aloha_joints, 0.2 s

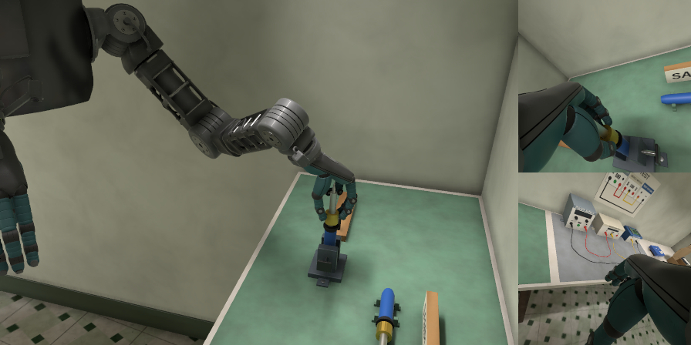R joints 83 33 -75 99 -127 86 -117, 606 -85 287, 0 0 -100, 100 0 0, 96, tips 15 -12 123, 21 106 124, 4 106 125, -13 107 122. L joints 30 28 -7 89 -6 -105 69, 581 471 137, 2 -1 -100, -25 -97 0, 24, tips 14 -27 124, 24 -65 125, 6 -66 125, -10 -41 66. Torso joints 366. Base. Camera 1217 -104 633, -76 48 -43, 53 85 0
[0.520, 0.495, -0.128, 1.561, -0.113, -1.837, 1.205, 0.24, 0.014, -0.027, 0.124, 0.024, -0.065, 0.125, 0.006, -0.066, 0.125, -0.010, -0.041, 0.066, 1.446, 0.570, -1.303, 1.728, -2.225, 1.493, -2.046, 1.00, 0.015, -0.012, 0.123, 0.021, 0.106, 0.124, 0.004, 0.106, 0.125, -0.013, 0.107, 0.122, 0.366, 0.000, 0.000, 0.000]

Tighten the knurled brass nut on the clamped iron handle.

[0.492, 0.526, -0.122, 1.594, -0.052, -1.786, 1.105, 0.05, 0.017, -0.047, 0.118, 0.023, -0.058, 0.123, 0.006, -0.058, 0.122, -0.010, -0.041, 0.063, 1.445, 0.569, -1.303, 1.729, -2.225, 1.493, -2.044, 1.00, 0.015, -0.012, 0.123, 0.021, 0.106, 0.124, 0.004, 0.106, 0.125, -0.013, 0.107, 0.122, 0.366, 0.000, 0.000, 0.000]
